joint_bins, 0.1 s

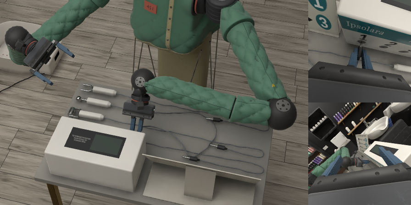R joints 45 33 -16 117 -80 64 4, 717 -111 330, 20 97 -12, 88 -23 -42, 110. L joints 78 48 -82 132 -135 97 92, 682 154 63, 59 13 -79, 21 -98 0, 14. Torso joints 527. Camera 1683 736 1595, -58 -29 -76, -44 90 -1

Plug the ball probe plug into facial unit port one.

128 128 128 128 128 128 128 255 128 128 128 126 128 127 126 0 128
